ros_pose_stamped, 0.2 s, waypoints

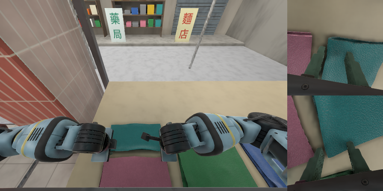R 344 -89 829, 19 -1 -98, 98 -1 19, 42. L 343 151 831, 19 0 -98, 98 0 19, 37. Base. Head 0 45. Camera 194 0 1317, 71 0 -71, 0 -100 0
right_pose: {position: {x: 0.3441, y: -0.0891, z: 0.8295}, orientation: {x: 0.707, y: 0.701, z: 0.067, w: 0.071}}
right_gripper: {position: 0.0424}
left_pose: {position: {x: 0.3429, y: 0.1510, z: 0.8312}, orientation: {x: 0.704, y: 0.703, z: 0.068, w: 0.068}}
left_gripper: {position: 0.0369}
base: {forward: 0.0000, left: 0.0000, turn_left: 0.000}
head: {pan: -0.001, tilt: 0.784}

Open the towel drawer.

right_pose: {position: {x: 0.3423, y: -0.0901, z: 0.8325}, orientation: {x: 0.707, y: 0.701, z: 0.061, w: 0.065}}
right_gripper: {position: 0.0456}
left_pose: {position: {x: 0.3411, y: 0.1510, z: 0.8343}, orientation: {x: 0.705, y: 0.704, z: 0.062, w: 0.062}}
left_gripper: {position: 0.0463}
base: {forward: 0.0001, left: 0.0000, turn_left: 0.000}
head: {pan: -0.003, tilt: 0.785}
